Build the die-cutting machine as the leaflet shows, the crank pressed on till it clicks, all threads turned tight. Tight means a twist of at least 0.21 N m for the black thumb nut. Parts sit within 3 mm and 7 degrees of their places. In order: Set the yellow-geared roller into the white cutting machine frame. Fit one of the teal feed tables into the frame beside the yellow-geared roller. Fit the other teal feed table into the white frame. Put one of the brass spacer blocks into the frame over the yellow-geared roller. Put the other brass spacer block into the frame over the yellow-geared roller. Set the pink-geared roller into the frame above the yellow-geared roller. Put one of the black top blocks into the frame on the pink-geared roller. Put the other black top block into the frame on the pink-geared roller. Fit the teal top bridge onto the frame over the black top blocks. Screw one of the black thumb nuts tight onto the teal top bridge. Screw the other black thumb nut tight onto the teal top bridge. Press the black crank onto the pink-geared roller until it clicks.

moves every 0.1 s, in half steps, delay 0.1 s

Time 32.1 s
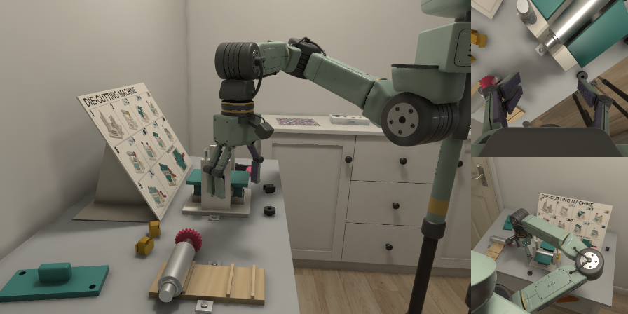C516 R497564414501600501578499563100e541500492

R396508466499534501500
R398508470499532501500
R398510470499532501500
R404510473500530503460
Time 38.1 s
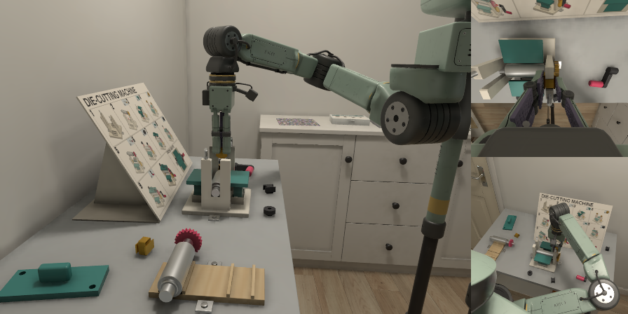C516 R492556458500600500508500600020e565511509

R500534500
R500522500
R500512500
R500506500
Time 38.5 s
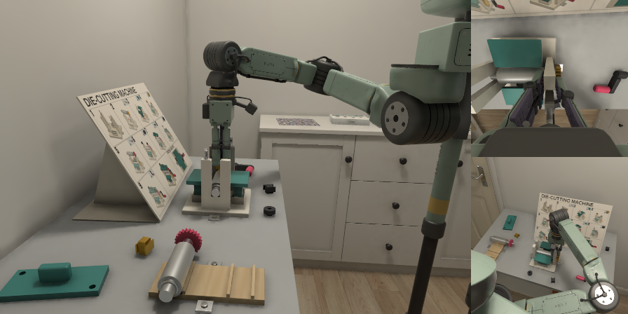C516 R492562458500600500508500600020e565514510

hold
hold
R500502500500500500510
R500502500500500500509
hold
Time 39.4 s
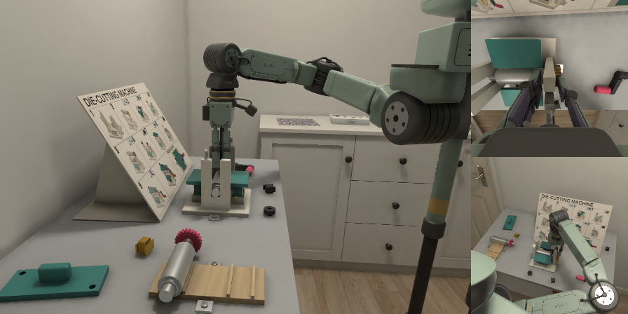C516 R493559458500600500508500600030e565512510

R497438497
R494438492
R485440481
R474456466500514500500
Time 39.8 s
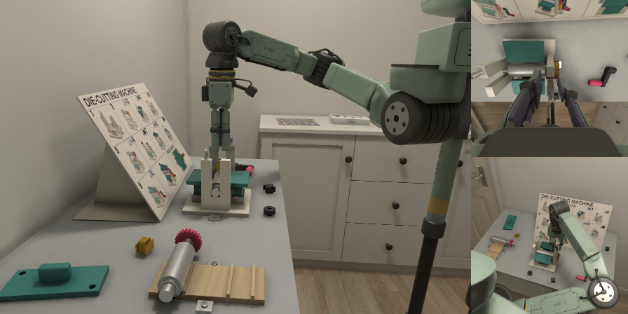C516 R491547456500600500508500600030e562505507

R464482457500538500500
R453502444500554500500
R444518431500558500500
R439526421500560500500e431478446
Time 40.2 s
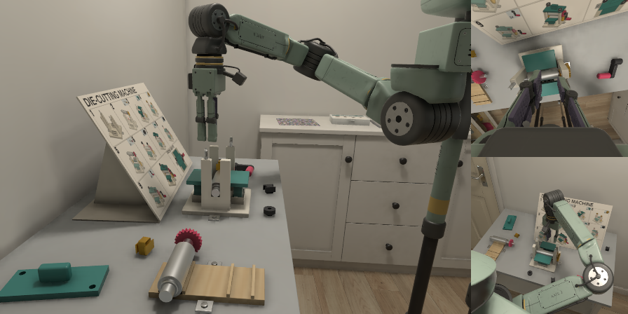C516 R481545443501600500542499591030e550500498

R439528418499560501500
R445530415500562503500
R450532409500564503500
R457532407499566501500
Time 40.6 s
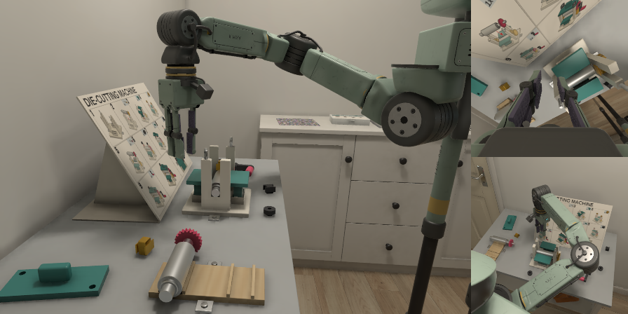C516 R470550427501600501575499566030e535497485

R465532404499568501500
R477530406500566503519e449510438
R484530405500566503500
R489532407499568501500
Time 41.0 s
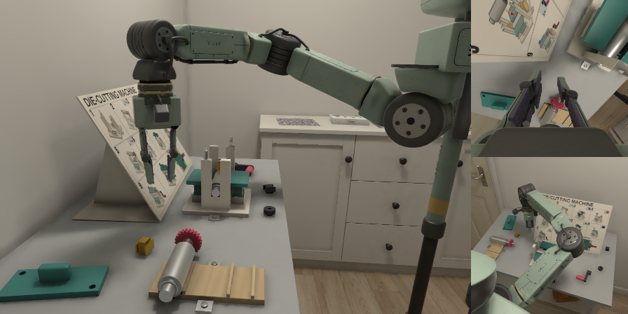C516 R462558403500600500599500515033e523498470

R493532415499568501500
R495534428499556501500
R496538451500532500500
R499538475500512500500
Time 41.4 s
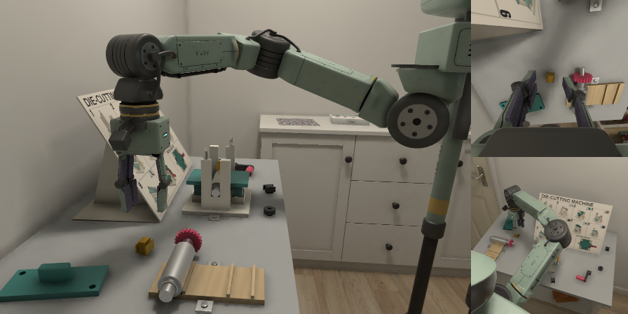C516 R461564389500600500597500477049e516500459

R499532489499504501500
R500522497
R499512501
R499506501
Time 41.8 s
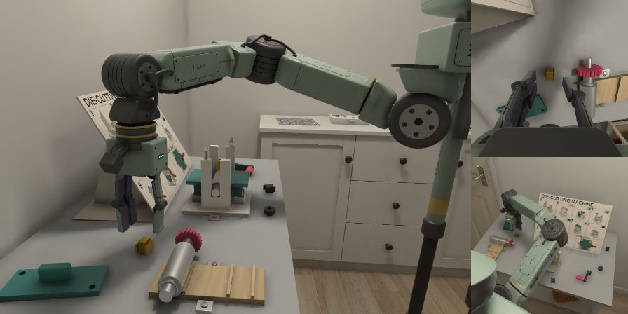C516 R461571387500600500597500474049e515502458

hold
hold
hold
R500516500
R500528500
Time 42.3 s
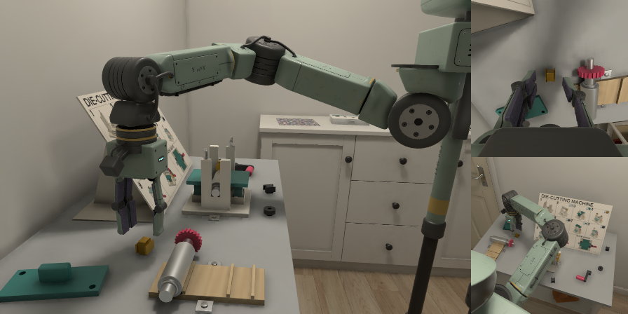C516 R461571387500600500597500474049e515503459

R503530500
R503526500500500500463
R500520500
R499514499
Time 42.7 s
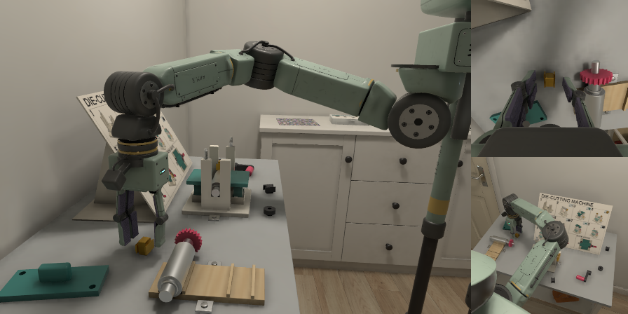C516 R461578387500600500597500474046e514505459

R500506500
hold
hold
hold
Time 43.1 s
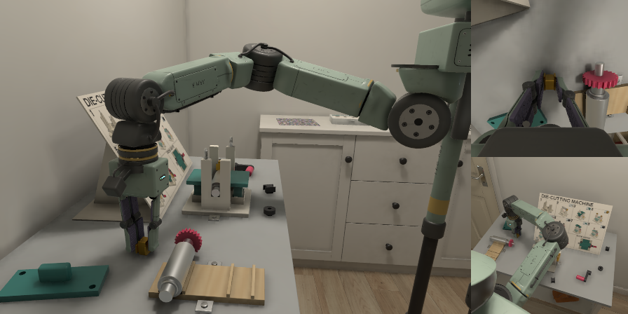C516 R461579387500600500597500474021e514506459

hold
hold
R503478503
R506456508500496500500
